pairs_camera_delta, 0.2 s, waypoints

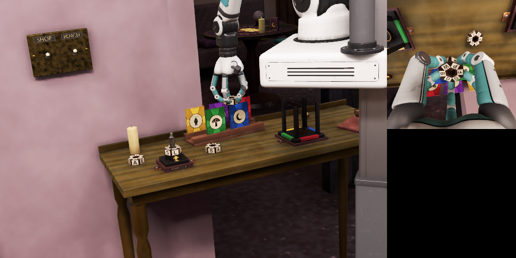R 131 -108 1881, 9 95 30, -76 -13 64, 48, tips 0 -30 146, 29 -10 146, 19 26 146, -20 26 146, -30 -10 146. Base. Camera 632, -9 -95 -29

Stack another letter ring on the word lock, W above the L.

position x=-50 y=+9 z=-39 rotation rx=+0.6 ry=+7.2 rz=+2.2 grip=-15 thumb thumb_x=+0 thumb_y=+16 thumb_z=-8 index index_x=-21 index_y=+7 index_z=-10 middle middle_x=-16 middle_y=-18 middle_z=-11 ring ring_x=+16 ring_y=-18 ring_z=-11 little little_x=+20 little_y=+6 little_z=-9 | base forward=+0 left=+0 turn_left=+0.0
